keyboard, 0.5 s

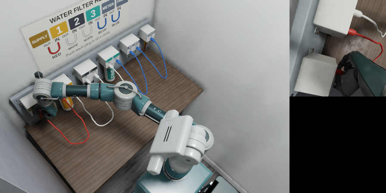R -411 955 506, -69 68 -25, 59 73 34, 1, tips 15 35 105, 19 58 108, 7 44 65, -10 42 57, -22 40 52. Base. Camera 1916, 8 83 55, 100 -9 0

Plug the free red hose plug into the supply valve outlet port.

> d37 r13 s16 z26 thumb -1 -18 3 index -3 18 3 middle 0 -1 5 ring 0 1 6 little 0 0 3
